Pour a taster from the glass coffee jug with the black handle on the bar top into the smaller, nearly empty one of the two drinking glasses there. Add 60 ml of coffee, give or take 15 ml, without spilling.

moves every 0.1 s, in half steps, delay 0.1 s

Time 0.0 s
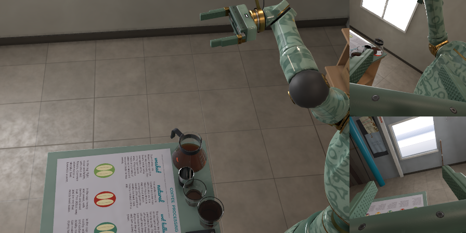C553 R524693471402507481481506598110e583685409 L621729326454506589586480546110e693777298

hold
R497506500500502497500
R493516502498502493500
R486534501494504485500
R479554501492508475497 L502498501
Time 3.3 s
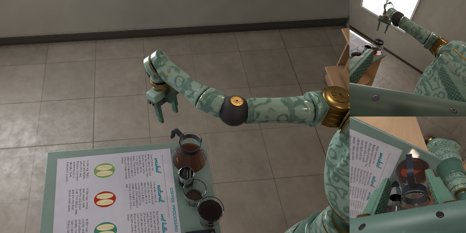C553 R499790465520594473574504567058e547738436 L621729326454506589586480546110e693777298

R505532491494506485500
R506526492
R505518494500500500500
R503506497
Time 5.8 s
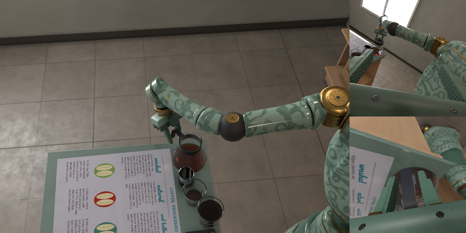C553 R505814459525592471576500565035e548754430 L622729326454506589586480546110e693777298

R500498500
R500498500500500500465
hold
hold
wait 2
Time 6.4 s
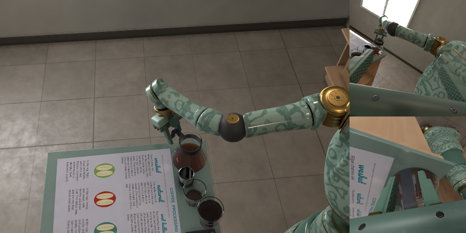C553 R505815459525592471576500565023e548754430 L622729326454506589586480546110e693777298

hold
hold
hold
hold
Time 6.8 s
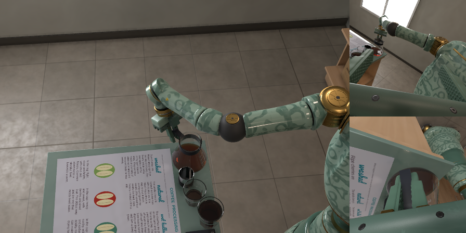C553 R505815458525592470576501565012e548754430 L622729326454506589586480546110e693777298

hold
hold
R500500503
hold
hold
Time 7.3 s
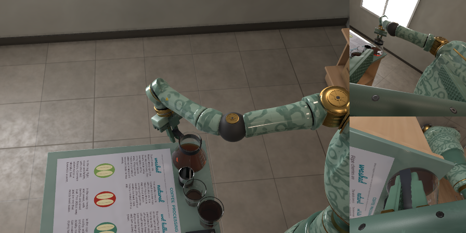C553 R505815459525592470576501565012e548754431 L622729326454506589586480546110e693777298

R502496501
R502484504
R501466506
R493436505
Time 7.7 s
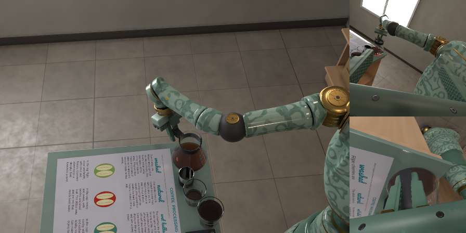C553 R505811459525593472576500565012e548752430 L621729326454506589586480546110e693777298

R486412504502500501500
R478412498510498510500
R475422490519496518500
R478438482524496522500
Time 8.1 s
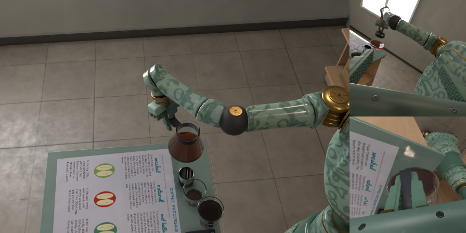C553 R500794459518596480575500567012e548741425 L621729326454506589586480546110e693777298

R481450479524496522500
R484456479524496522500
R486462476524496522500
R490468474524496525500
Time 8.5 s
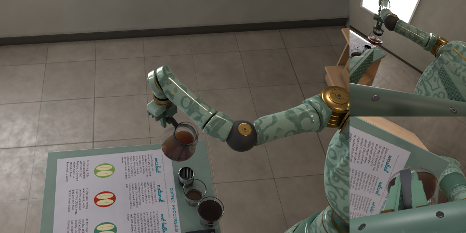C553 R496784455499600501573500569012e553743410 L621729326454506589586480546110e693777298

R492470472524496525500e529540446
R494472469524498522500e531546453
R497476469524498522500e534546455
R499480466524498522500e538546456
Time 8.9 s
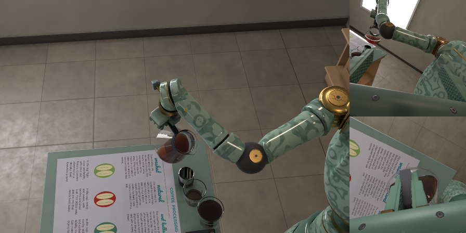C553 R493779448479596521571500570012e560754399 L621729326454506589586480546110e693777298

R502482463522498523500e540548460
R504484460524498525500e545556464
R506488458525498523500e547560471
R508492455522498521500
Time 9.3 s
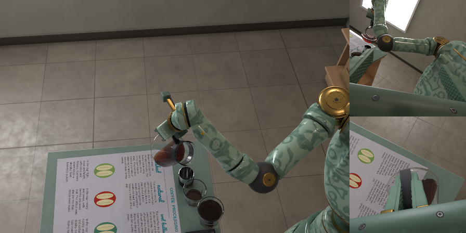C553 R494776439461584538571500571012e571767391 L621729326454506589586480546110e693777298

R511494455518498520500
R513498459515500517500
R512500466513500513500
R509500476509500508500
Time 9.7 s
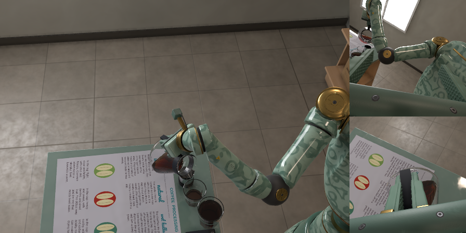C553 R496775430451572548570500571012e580778388 L621729326454506589586480546110e693777298

R507500485
hold
R503498500500500500500
hold
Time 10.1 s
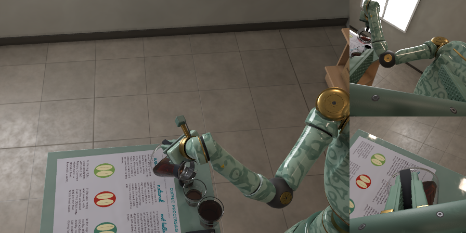C553 R496776428450571549570500571012e581779387 L621729326454506589586480546110e693777298

hold
hold
hold
hold
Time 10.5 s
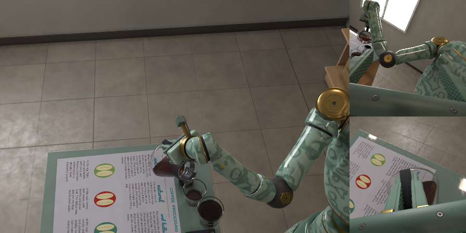C553 R496776428450571550570500571012e581779387 L621729326454506589586480546110e693777298

hold
hold
hold
hold
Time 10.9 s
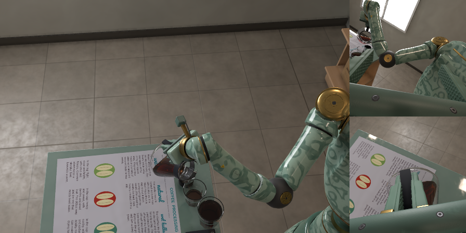C553 R496776428450571550570500571012e581779387 L621729326454506589586480546110e693777298

hold
hold
hold
hold
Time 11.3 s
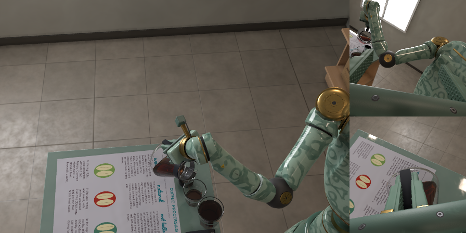C553 R496776428450571550570500571012e581779387 L621729326454506589586480546110e693777298

hold
R498498496500496500500
R495502493502492501500
R493504487502486504500
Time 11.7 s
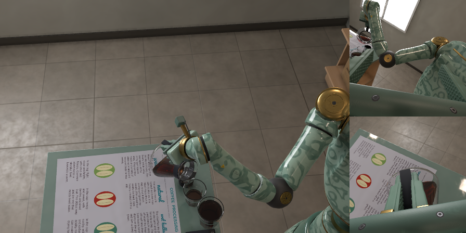C553 R495776427448571548568500573012e582780388 L621729326454506589586480546110e693777298

R494504479503482505500
R495502475505478507500
R496502473506476508500
R499500473507478511500
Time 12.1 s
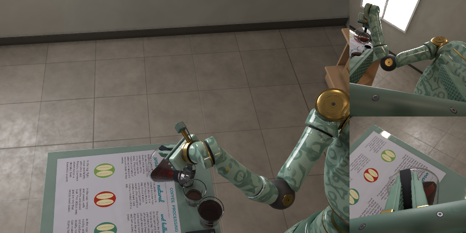C553 R493778422437566542555500583012e585785389 L621729326454506589586480546110e693777298

R500494474508480512500
R505490481507486511500
R509488486505490509500
R509490492504494508500
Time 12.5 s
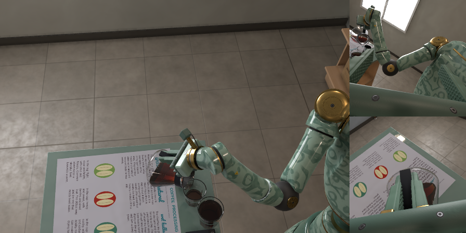C553 R494776417427558537545500589012e590790390 L621729326454506589586480546110e693777298

R508490496504498508500
R507492498504500508500
R508490499504502508500
R510490498503500505500
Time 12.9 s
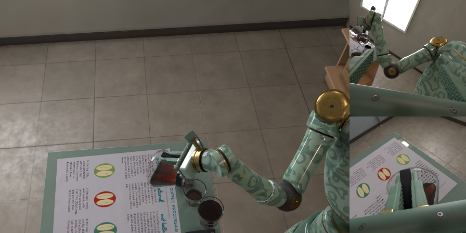C553 R495775417424552538545500589012e592793391 L621729326454506589586480546110e693777298

R508492496503500505500
R507492498502500507500
R508492499502500507500
R510492498502500507500
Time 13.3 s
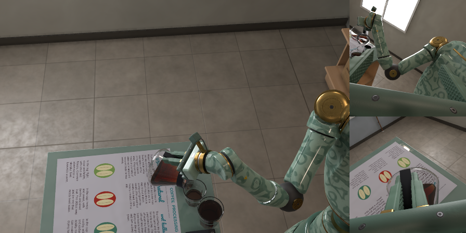C553 R497774416421548539544500590012e594795391 L621729326454506589586480546110e693777298

R510492498505500507500
R510492498505500507500
R510492498502500507500
R510492498502500507500
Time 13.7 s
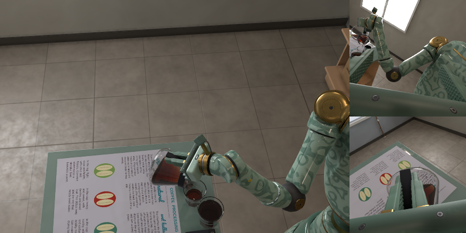C553 R498773415419544540544500590012e596797392 L621729326454506589586480546110e693777298

R510492498502500507500
R508494496503500505500
R507494498503500505500
hold
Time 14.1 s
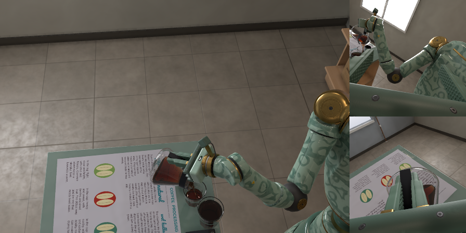C553 R500771414417539541544500590012e599799393 L621729326454506589586480546110e693777298

R503496500
hold
hold
hold
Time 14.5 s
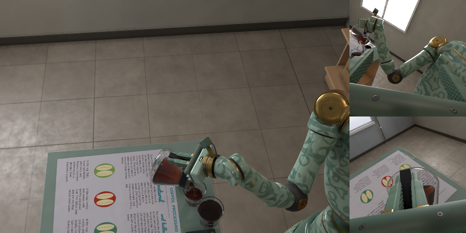C553 R500771414417539541544500590012e599799393 L621729326454506589586480546110e693777298

hold
hold
hold
hold
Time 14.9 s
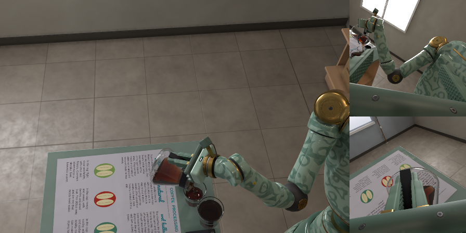C553 R500771414417539541544500590012e599799393 L621729326454506589586480546110e693777298

hold
hold
hold
hold
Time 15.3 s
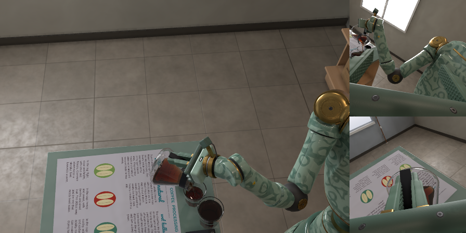C553 R500771414417539541544500590012e599799393 L621729326454506589586480546110e693777298

hold
hold
hold
hold
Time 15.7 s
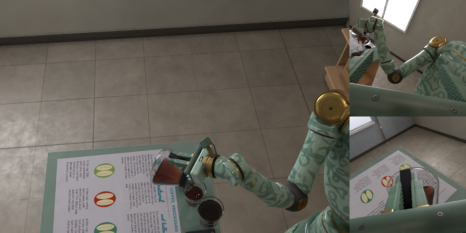C553 R500771414417539541544500590012e599799393 L621729326454506589586480546110e693777298

R502498501
R496502505498500496500
R489506507495500491500
R478512511491500482500
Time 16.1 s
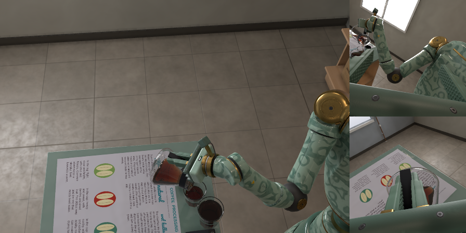C553 R499772415419543540544500590012e597797393 L622729326454506589586480546110e693777298

R472520516487500474500
R469526516486500470500
R472526516484500469500
R479510522486500470500
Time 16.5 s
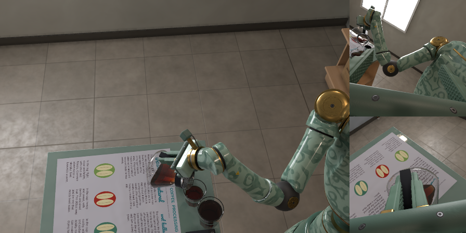C553 R492779418431564534545500590012e587787389 L621729326454506589586480546110e693777298

R489492527486500470500
R495480532484502469500
R501474537484504469500
R503478541484506469500
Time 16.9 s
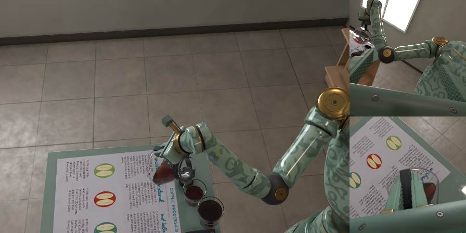C553 R490776425450583526545500589012e574770388 L621729326454506589586480546110e693777298

R504484542483506470500
R506492543483508470500
R507498542484510472500
R510502542483510470500
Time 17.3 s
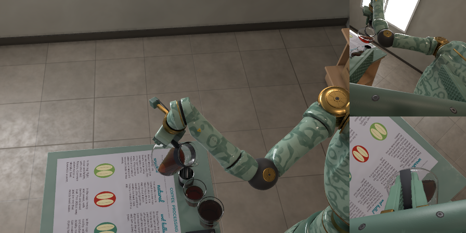C553 R491775434473595516551500586012e564754393 L621729326454506589586480546110e693777298

R511508540483512470500
R513512541482512472500
R514516543482512472500
R516520541480514474500
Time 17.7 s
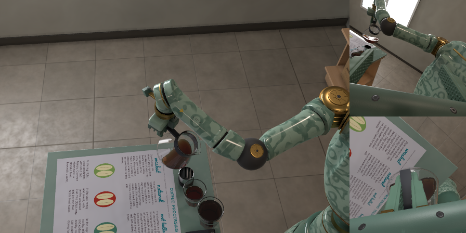C553 R494779443496600503558500582012e556743404 L621729326454506589586480546110e693777298

R520524539480514474500
R522530539480514474500
R522536539479514475500
R525544539478516477500
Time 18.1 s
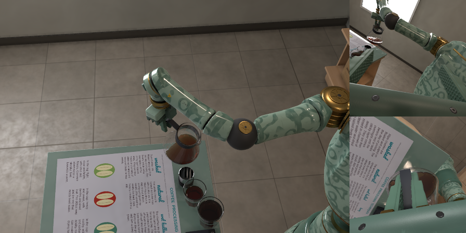C553 R498786452515598487566500575012e550740418 L621729326454506589586480546110e693777298

R528554538478516477500
R526564534483516483500
R523572526489514488500
R518570512494508492500
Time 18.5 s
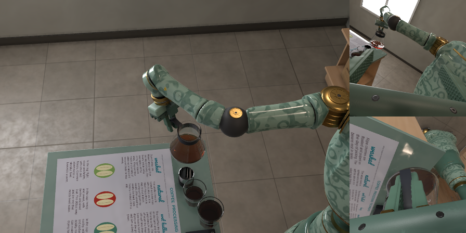C553 R504801459524593472575500566012e548747429 L621729326454506589586480546110e693777298

R512562504497504497500
R507550498
R504538495
R503524497
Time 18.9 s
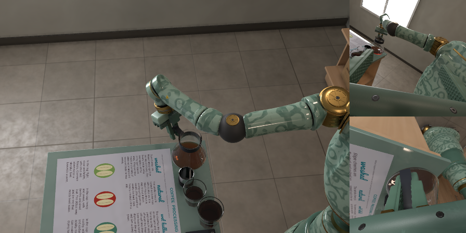C553 R505813459524593471576500565012e549756430 L621729326454506589586480546110e693777298

R503512497
R501504498
hold
hold
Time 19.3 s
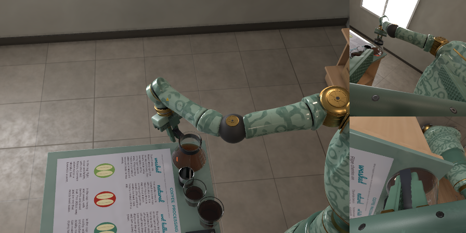C553 R505815459525592470576501565012e549757431 L622729326454506589586480546110e693777298

R501502498501500498500
hold
R500498500500500500500
hold
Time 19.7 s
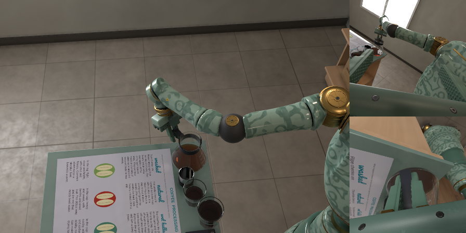C553 R505815459525592470576501565012e549757431 L622729326454506589586480546110e693777298

hold
hold
R502496501500500500500
hold
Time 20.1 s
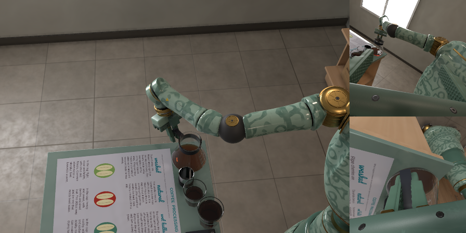C553 R505814459525592470576501565012e549756430 L622729326454506589586480546110e693777298

R500498500
hold
hold
hold
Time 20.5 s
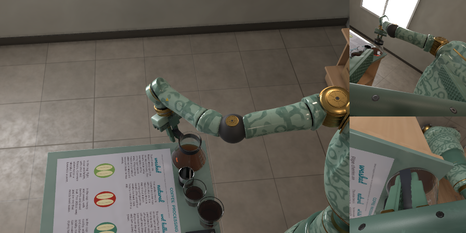C553 R505814459525592470576501565012e549756431 L621729326454506589586480546110e693777298

R503500500500500500538
hold
hold
hold
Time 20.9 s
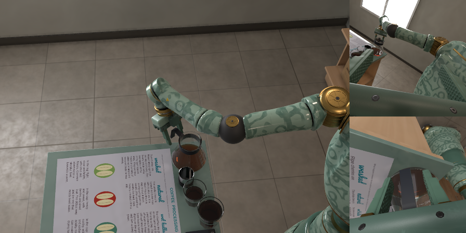C553 R505815459525592470576501565050e549757430 L622729326454506589586480546110e693777298

R499494502
R496486505501500498500
R491468511
R486444517
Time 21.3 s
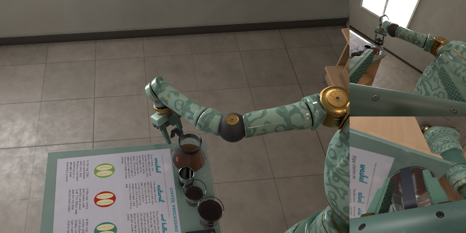C553 R504811460525592471576500565050e548754432 L621729326454506589586480546110e693777298

R482426522
R481418526
R483420525e496436546
R484428520
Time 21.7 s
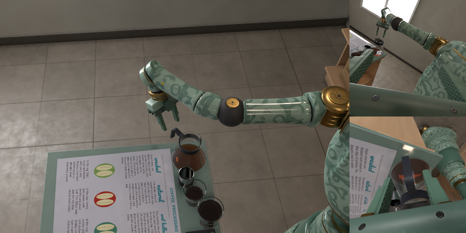C553 R500794465525592471576500565050e547741441 L622729326454506589586480546110e693777298

R489442514
R494462511
R498480506
R499492502
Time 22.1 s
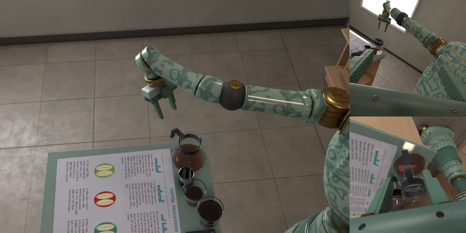C553 R498785467526592471576500565050e547736448 L622729326454506589586480546110e693777298

R500498500
hold
hold
hold
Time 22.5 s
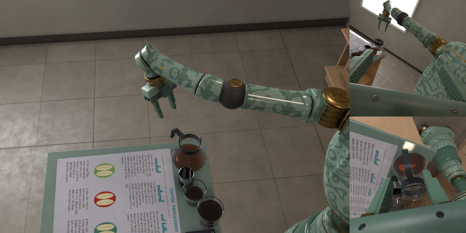C553 R498785467526592470576500565050e547736448 L621729326454506589586480546110e693777298

hold
hold
hold
hold
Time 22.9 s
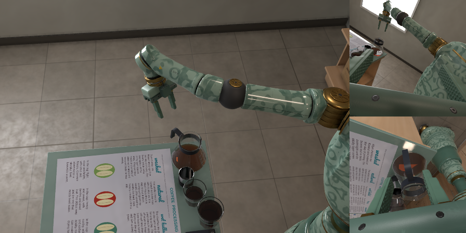C553 R498785467526592470576500565050e547736448 L622729326454506589586480546110e693777298

hold
hold
hold
hold
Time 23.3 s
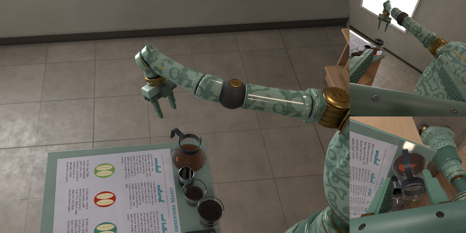C553 R498785467526592470576500565050e547736448 L622729326454506589586480546110e693777298

hold
hold
hold
hold
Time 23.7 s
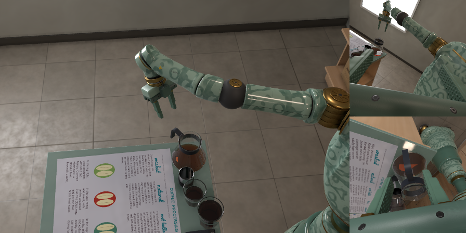C553 R498785467526592470576500565050e547736448 L622729326454506589586480546110e693777298

done
